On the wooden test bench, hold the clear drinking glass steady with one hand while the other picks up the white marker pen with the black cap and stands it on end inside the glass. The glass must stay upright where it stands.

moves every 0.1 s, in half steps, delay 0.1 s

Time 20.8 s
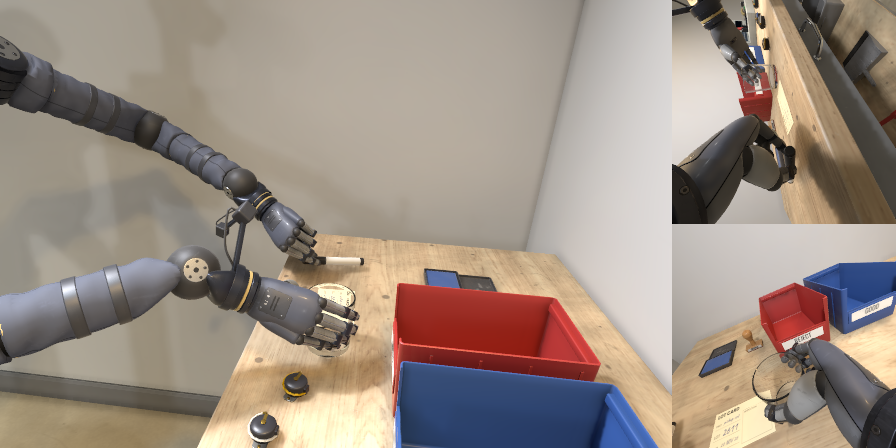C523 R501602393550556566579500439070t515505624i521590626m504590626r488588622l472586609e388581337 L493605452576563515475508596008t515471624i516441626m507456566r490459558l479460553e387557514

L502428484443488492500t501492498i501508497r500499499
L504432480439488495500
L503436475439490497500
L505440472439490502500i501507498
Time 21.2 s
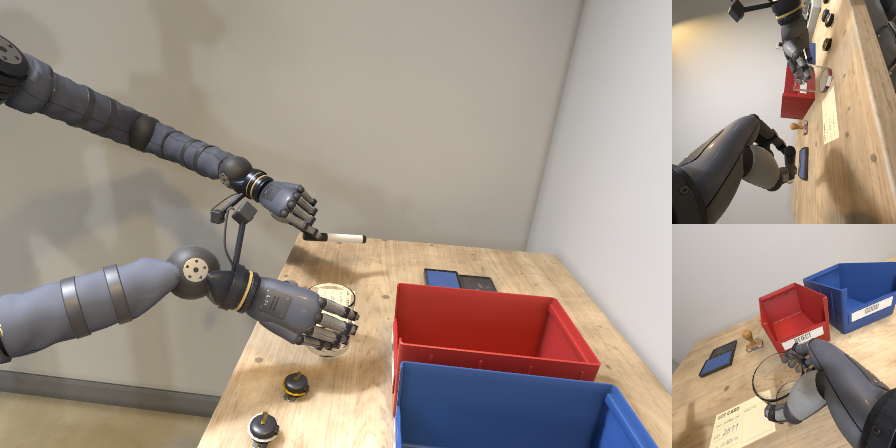C523 R501602393550556566579500439070t515505624i521590626m504590626r488588622l472586609e388581337 L493590448578562495468547582008t515472624i516441626m507455566r490458558l479459553e382563514

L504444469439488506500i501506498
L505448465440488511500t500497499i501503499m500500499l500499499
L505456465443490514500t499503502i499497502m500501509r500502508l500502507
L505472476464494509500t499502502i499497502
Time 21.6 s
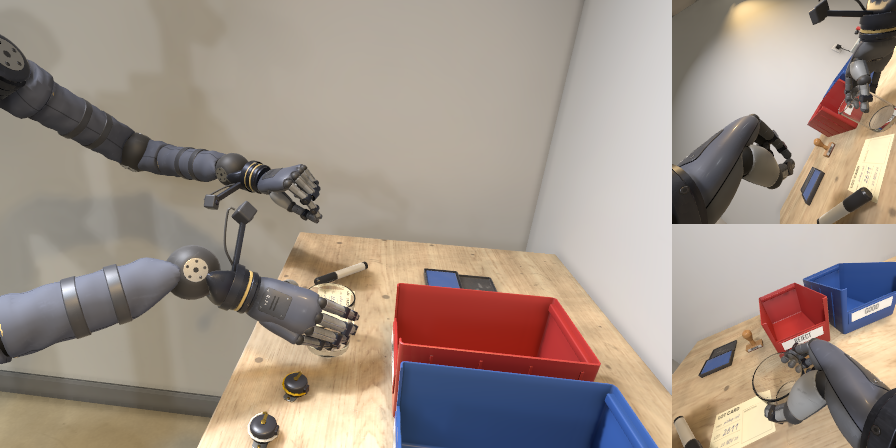C523 R501602393550556566579500439070t515505624i521590626m504590626r488588622l472586609e388581337 L494578440576559474458576551000t516463622i517449623m507455565r490458558l478459553e380576504

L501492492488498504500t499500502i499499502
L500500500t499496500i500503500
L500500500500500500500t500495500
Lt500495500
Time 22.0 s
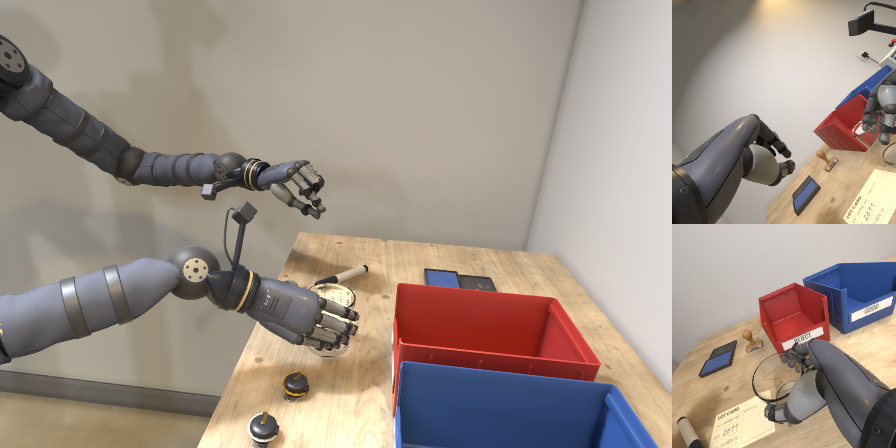C523 R501602393550556566579500439070t515505624i521590626m504590626r488588622l472586609e388581337 L494576438575559469455579542000t515463624i517448625m507456574r490460566l478461560e379578502

Lt500499500i500499500
L499508497510498497500t500509500i498487500
L500518496523494496500t500518500i498479500
L499530491536492497500t500517500i499481500
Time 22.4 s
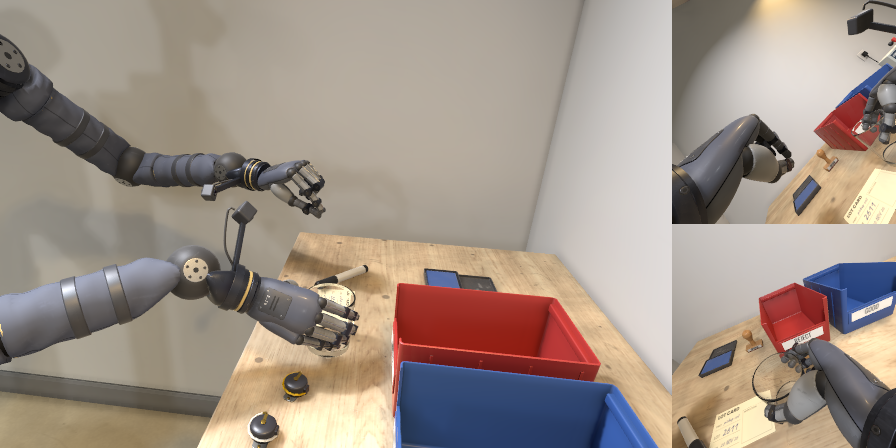C523 R501602393550556566579500439070t515505624i521590626m504590626r488588622l472586609e388581337 L494577438575559472455578545002t515466625i516441625m507456575r490460566l478461560e379581499

L500538489548490500500
L501544487553488502500
L501548487555488507500
L503552488554490515500
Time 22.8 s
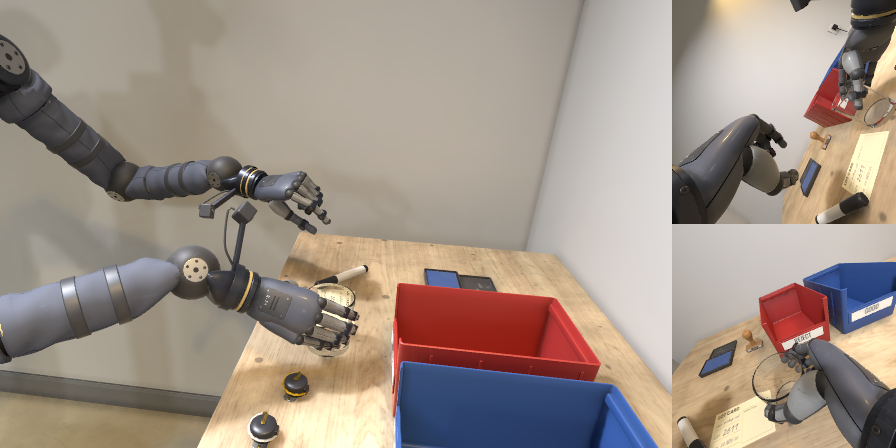C523 R501602393550556566579500439070t516505624i521590626m504590626r488588622l472586609e388581337 L494586437576565500451558565023t515480624i515426625m507456575r490460566l478461560e379587489

L504552489552490521500
L506552491548492526500
L507550492544492530500
L510540497536494529500
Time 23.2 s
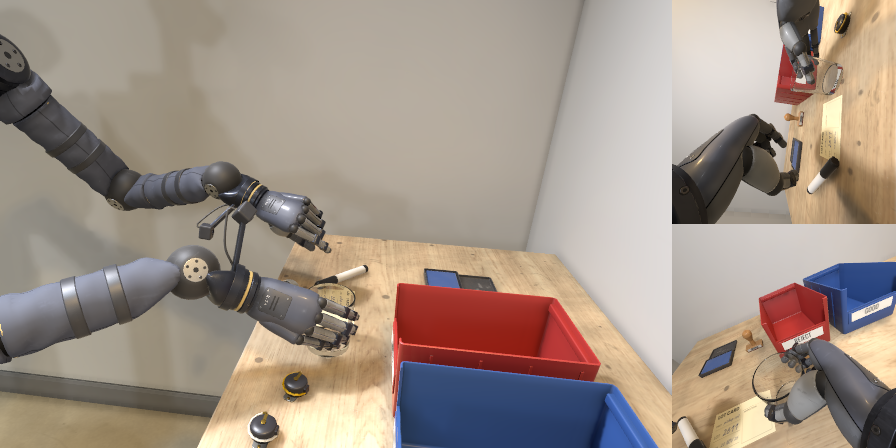C523 R501602393550556566579500439070t516505624i521590626m504590626r488588622l472586609e388581337 L495598436564570530440522577024t515480624i515426625m507456575r490460566l478461560e387586481

Rt499516500i499492500 L508528501526496526500
L506516502515498517500
L502506501
hold
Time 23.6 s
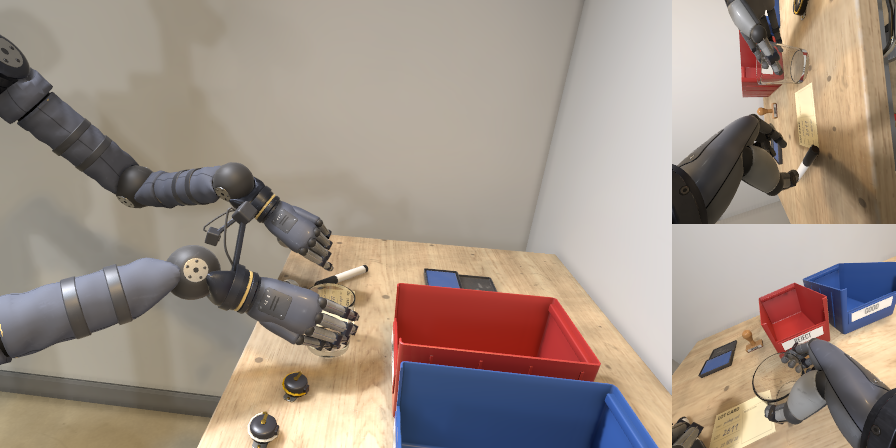C523 R501602393550556566579500439070t515505625i521590626m504590626r487588622l472586609e388581337 L496603436552573544436499577024t515480624i515426625m507456575r490460566l478461560e393583478

hold
L508512507
L516528515
L514542514
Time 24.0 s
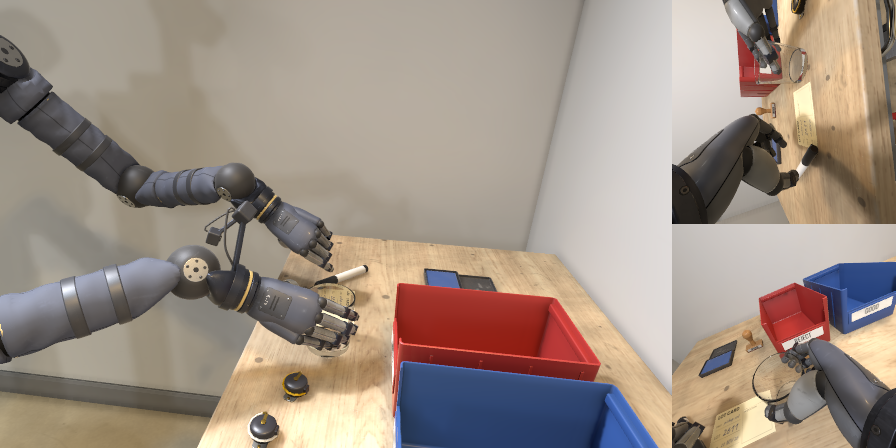C523 R501602393550556566579500439070t515505625i521590626m504590626r487588622l472586609e388581337 L497605438552573544436500577024t515480624i515426625m507456575r490460566l478461560e393583478

L507548509499502497500
L503540503
L502528501
L500514500
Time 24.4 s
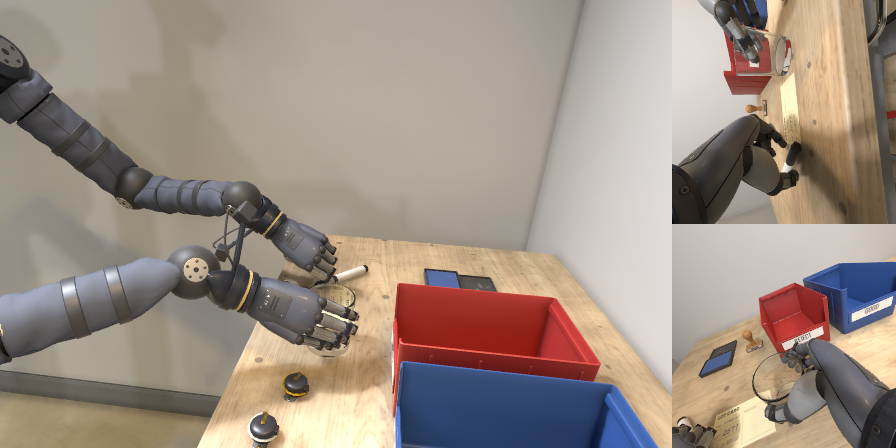C523 R501602393550556566579500439070t515505625i521590626m504590626r487588622l472586609e388581337 L499614439553573543437501578024t515480624i515426625m507456575r490460566l478461560e391584478

hold
hold
Lt500494500i500504500
Li500505500
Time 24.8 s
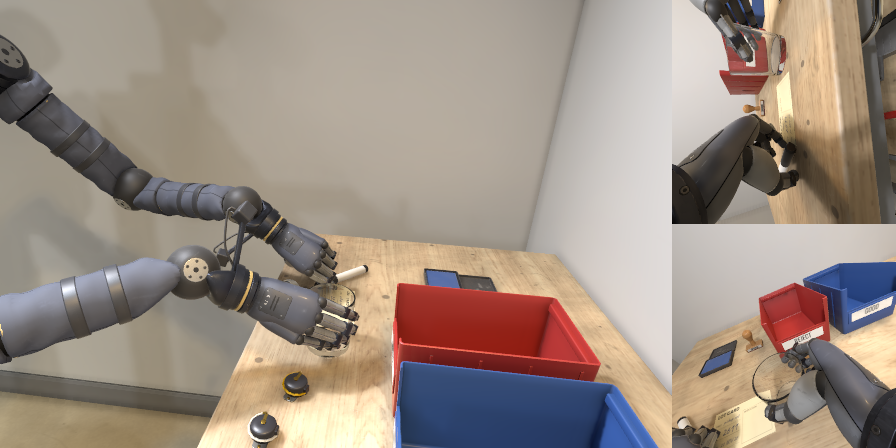C523 R501602393550556566579500439070t515505625i521590626m504590626r487588622l472586609e388581337 L499615439553573543437501578022t515479624i515427625m507456575r490460566l478461560e391584478

Lt500494500i500505500
Lt500495500i500505500
Lt500496500i500505500
Lt500496500i500505500
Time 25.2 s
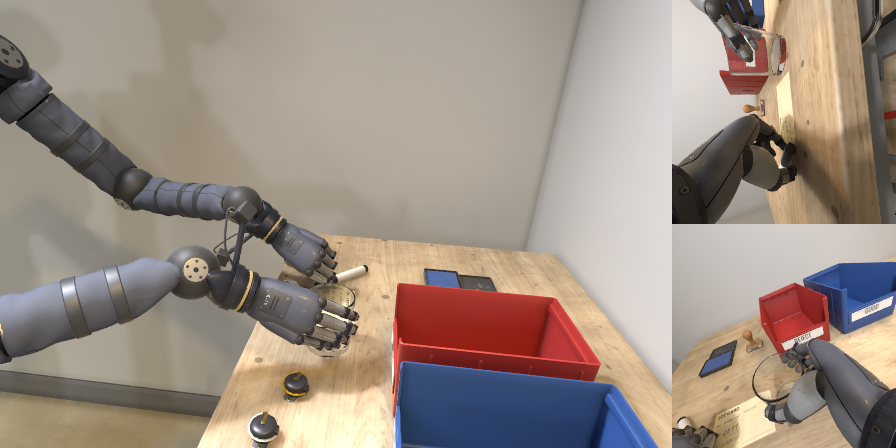C523 R501602393550556566579500439070t515505625i521590626m504590626r487588622l472586609e388581337 L499615439553573543437501578012t515472624i515434626m507456575r490460566l478461560e391584478

Lt500496500i500506500
Lt500496500i500506500
Lt500499500i500502500
Lt501494498i501506498m500500499l501500499
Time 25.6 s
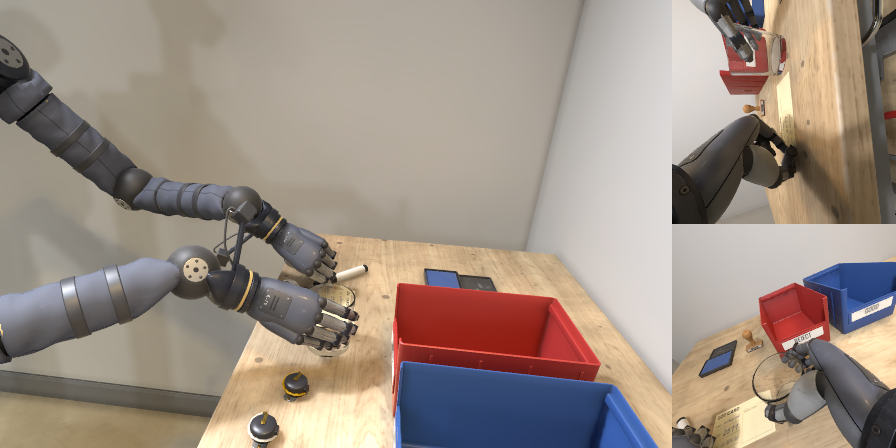C523 R501602393550556566579500439070t515505625i521590626m504590626r487588622l472586609e388581337 L499615439553573543437501578008t515470625i515437626m507456575r490460566l478461560e391584478

Lt501488496i502511496m500500497r500500497l501500497
Lt501485495i502514495
L500498500t502487496m500500497r500500497l501500497
L501482498t502487496i502513495m500500497r500500497l501499497
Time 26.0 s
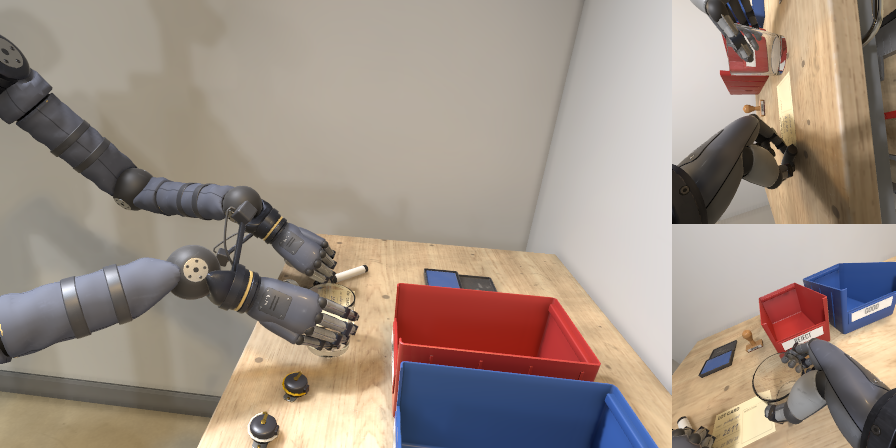C523 R501602393550556566579500439070t515505625i521590626m504590626r487588622l472586609e388581337 L499615439553573543437501578004t514467624i516439625m507456572r490460563l479461557e391584478

L501460498496500499500m500500497
L499438497487498489500i502513496m500500497r500500497l500500498
L497426497477496478500m500500497r500500497l500500498
L496422494462496470500
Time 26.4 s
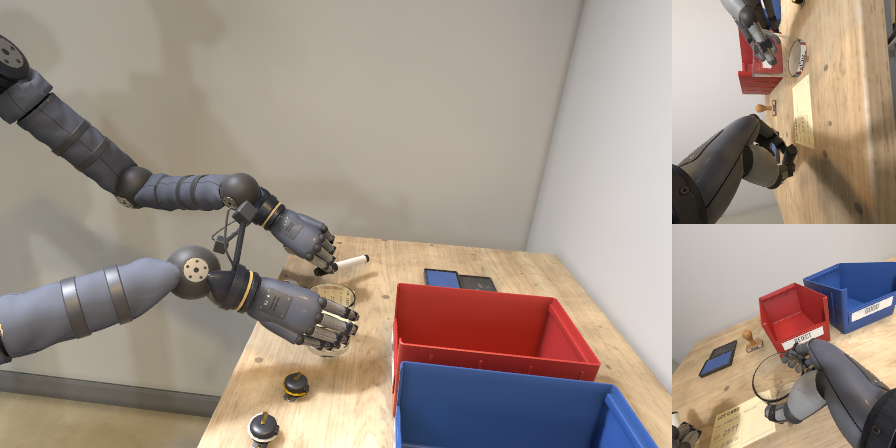C523 R501602393550556566579500439070t515505625i521590626m504590626r487588622l472586609e388581337 L499603438559572537436513576004t515467624i516440625m507456568r491460559l479461554e390584480

L496422494453498466500m500500497r499499498l500499498
L497428490448498469500
Rt501516499m501495499 L498434488444498473500m500500497l500499499
L498440484441500481500m500499498r500499499l500499499
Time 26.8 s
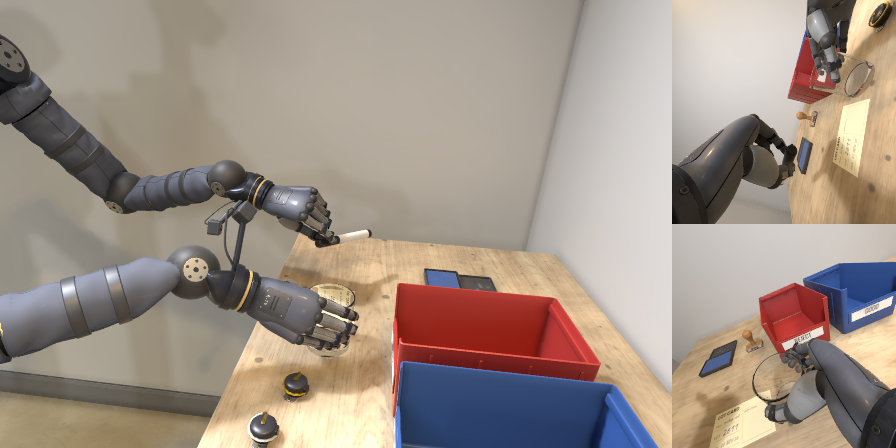C523 R501602393550556566579500439070t515505625i521590626m504590625r487588622l472586609e388581336 L499587436574567511442553562004t515467624i516440625m507456565r490459557l479460552e382589480

L498444482439502486500
L501448481438502493500
L502454479438502499500t502487496r500498499l500499499
L501460477438504505500
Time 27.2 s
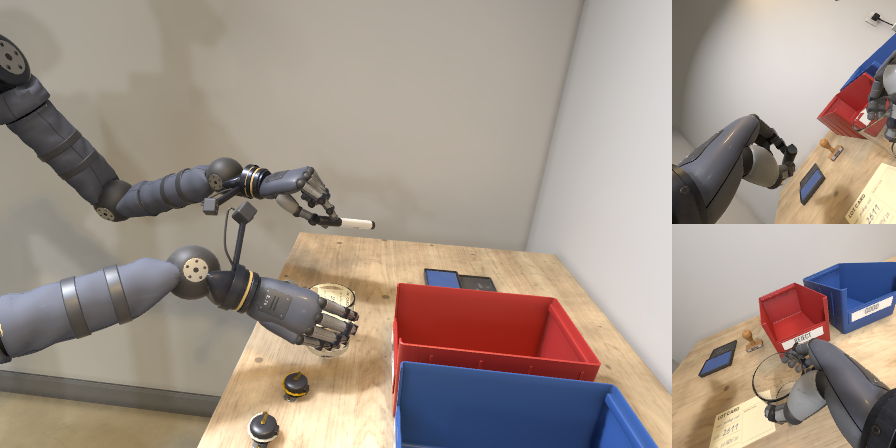C523 R501602393550556566579500439070t515505624i521590626m504590625r487588622l472586609e388581337 L499576431577561481446578532005t515467624i516440625m507455563r490458556l478459551e380592476

L501464477439506512500
L503468475441508518500
L504472474444508523500
L503476471446508528500
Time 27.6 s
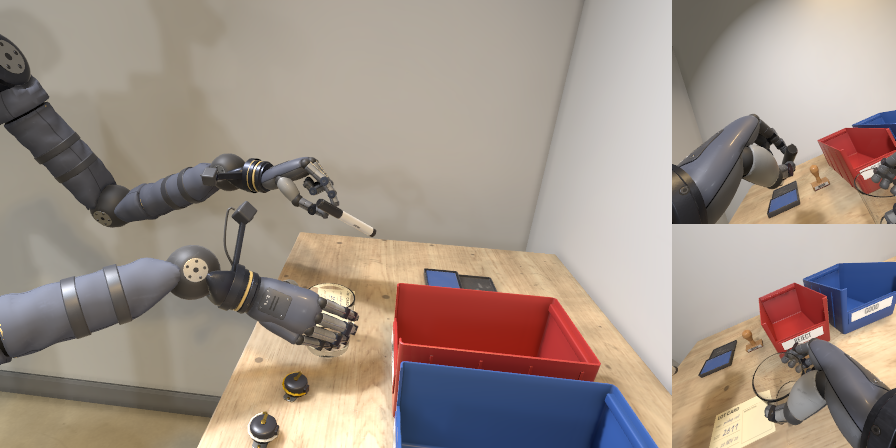C523 R501602393550556566579500439070t515505624i521590626m504590625r487588622l472586609e388581337 L499569424568555451437578499005t515467624i516440625m507455563r490457556l478458550e382593470

L502478468448510533500e519494473
L504482467451510536500e526486493
L506488470455510542500e530480506
L506492470460512547500e535476503
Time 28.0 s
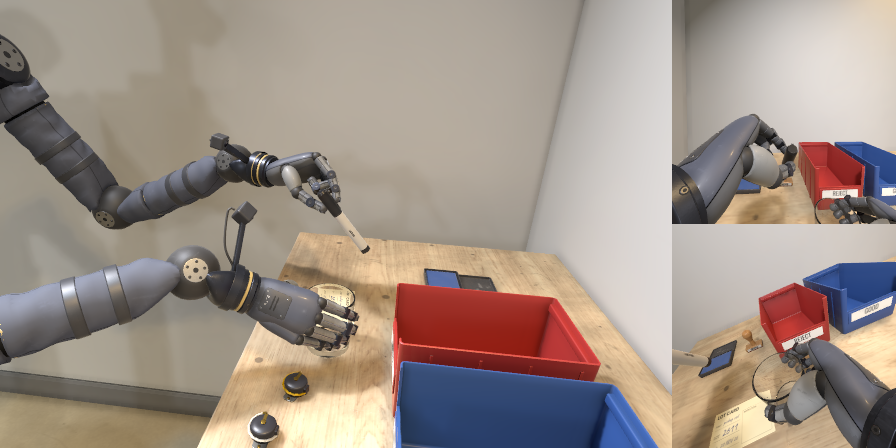C523 R501602393550556566579500439070t515505624i521590626m504590625r487588622l472586609e388581337 L499565416549549428418554480005t515467624i516440625m507455563r490457556l478458550e387590467

L506494468464514548500e538476491
L506498464469514552500e543470495
L504500463473514552500e544464503
L505504465481512542500e538468498
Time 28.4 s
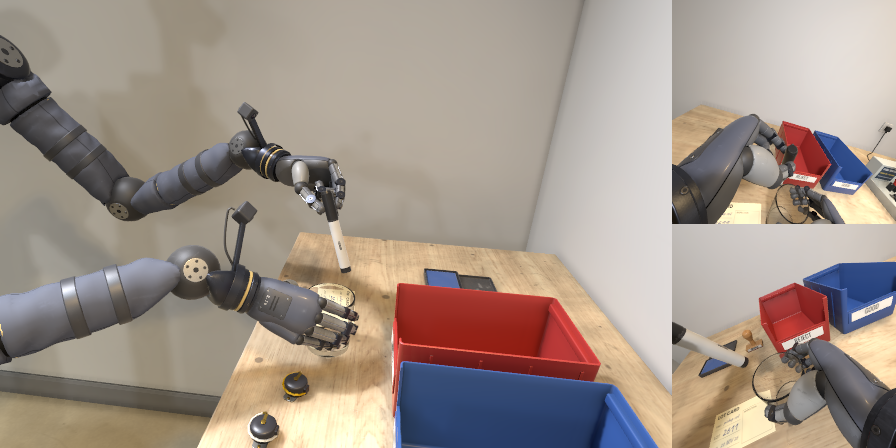C523 R501602393550556566579500439070t515505624i521590626m504590625r487588622l472586609e388581337 L500564408524543413403514481005t515467624i516440625m507455563r490457556l478458550e395584466

L503506467488508530500
L500504478496504516500
hold
L500500500
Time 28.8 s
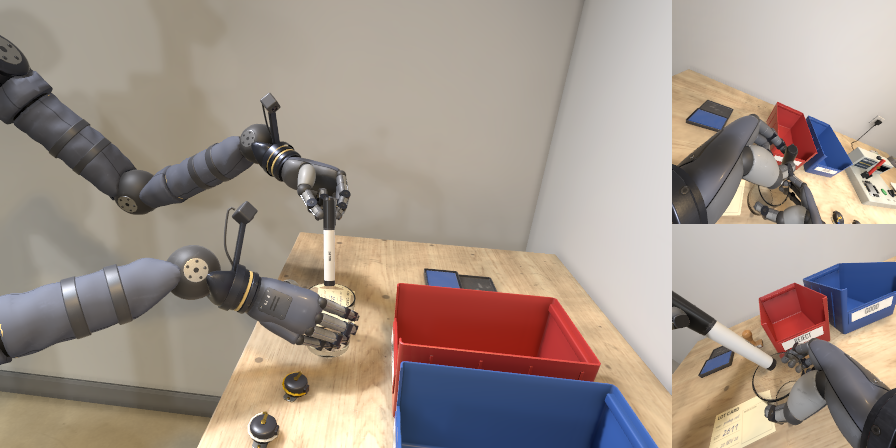C523 R501602393550556566579500439070t515505624i521590626m504590625r487588622l472586609e388581337 L500565404514541410401500484005t515467624i516440625m507455563r490457556l478458550e399581464

hold
L500504500
L500526500496500499500
L500552500495500496500e480516512
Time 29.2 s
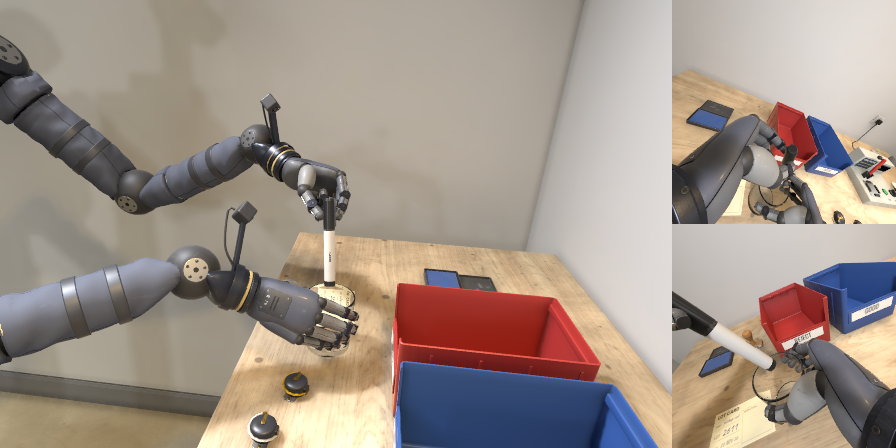C523 R501602393550556566579500439070t515505624i521590626m504590625r487588622l472586609e388581337 L500567404515540410401500484005t515467624i516440625m507455563r490457556l478458550e398582464

L499576502495500496500e476516523
L499584504e474518516
L497576501e480516503
L498556499
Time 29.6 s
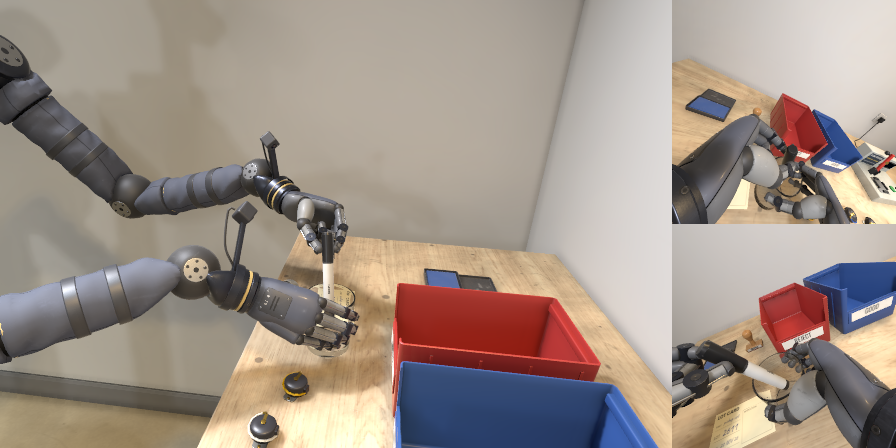C523 R501602393550556566579500439070t515505624i521590626m504590625r487588622l472586609e388581337 L500583404515538409401501484005t515467624i516440625m507455563r490457556l478458550e393586467

L499536497
L500522500
L500510500
L500504500
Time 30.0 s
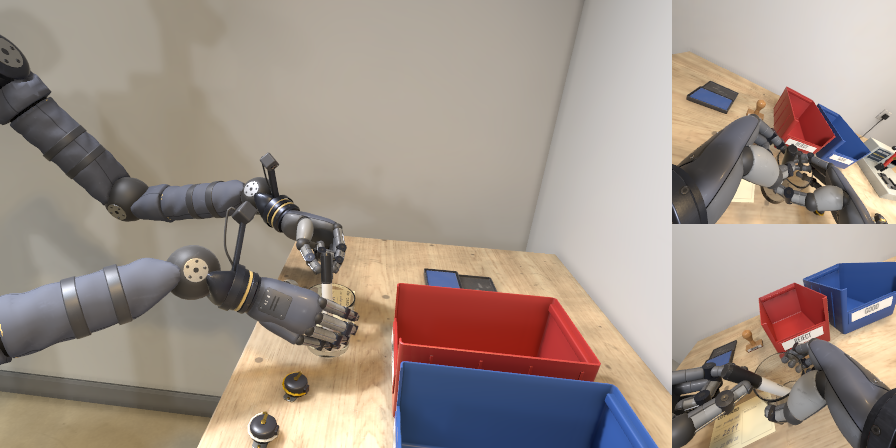C523 R501602393550556566579500439070t515505624i521590626m504590625r487588622l472586609e388581337 L500589404515538409401501484005t515467624i516440625m507455563r490457556l478458550e392586467

hold
hold
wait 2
L498498499
hold
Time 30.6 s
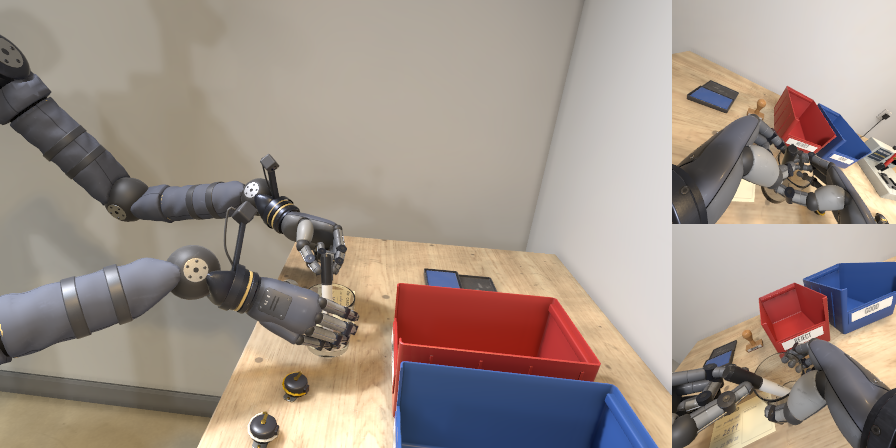C523 R501602393550556566579500439070t515505624i521590626m504590625r487588622l472586609e388581337 L499589404515538409401501484005t515467624i516440625m507455563r490457556l478458550e392586466

hold
hold
L500502500498498499500t501494498i501507498
L500504500t499500500i500501500
Lt500501500i500499500
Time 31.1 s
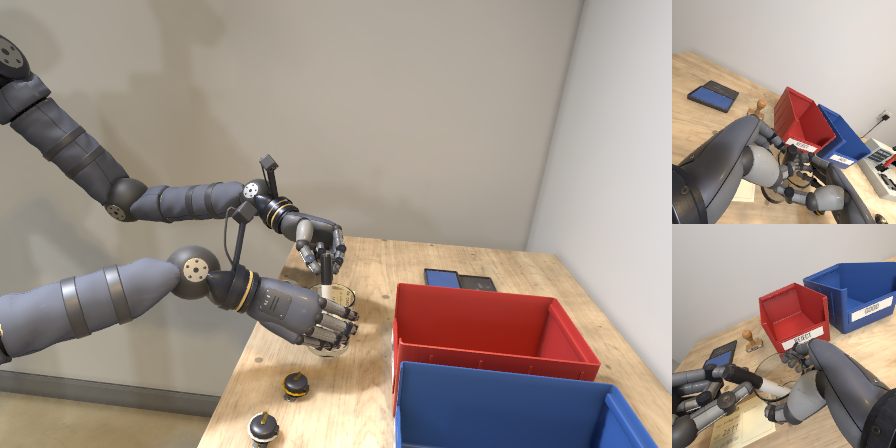C523 R501602393550556566579500439070t515505624i521590626m504590625r487588622l472586609e388581337 L499589404516537409401502483006t515468624i515439625m507455563r490457556l478458550e392587466

Lt500502500i500497500
Lt501503500i500496500
Lt501508500i500492500m500500502r500501502l500501501
Lt500516500i499484500m500499504r500503503l501502505
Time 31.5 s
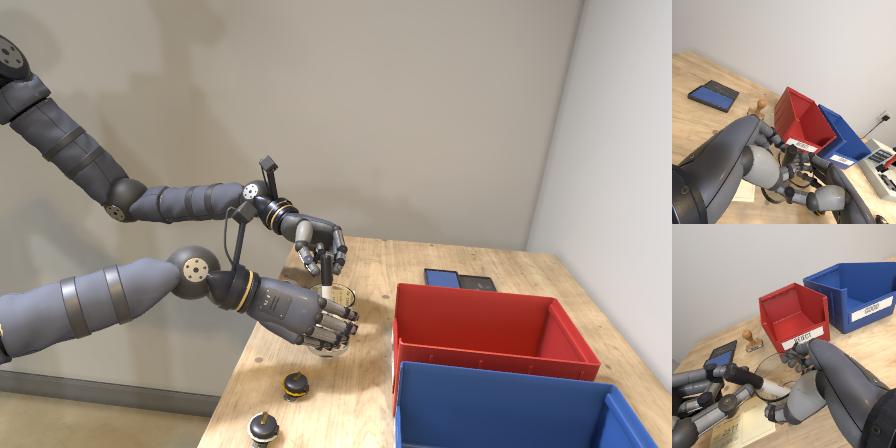C523 R501602393550556566579500439070t515505624i521590626m504590625r487588622l472586609e388581337 L499589404516537409401502483013t515472624i515434626m507455564r490457556l478458551e392587466

Rt500513500i500494500m499496500 Lt500502500i500498500m499502508r500501505l500502504
Rt500505500i500498500m500499500r500499500 Lt500506500i500495500m499502508r500501504l501501505
Rt500499500i500501500m500501500r500501500l500501500 Lt500511500i500489499l501501504
Rt500498500i500502500m501502500r500502500l500502500 L499500502t500521500i500479499r500500502l501501504
